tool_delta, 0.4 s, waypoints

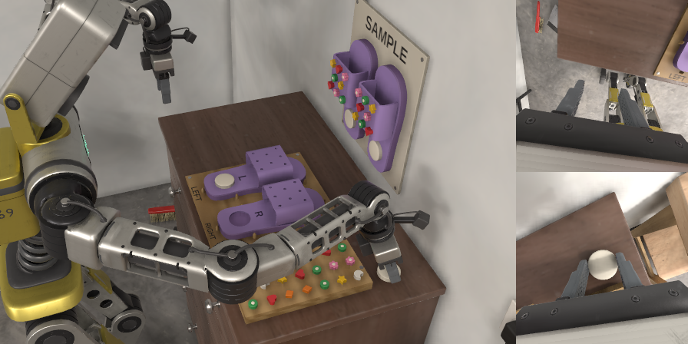R 273 909 769, 34 94 4, 13 0 -99, 45. L -239 781 1235, 0 100 0, 31 0 -95, 56. Base. Camera 920, 0 65 76, 100 0 0

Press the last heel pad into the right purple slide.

R466467444500500500490 L500500500 B500500500
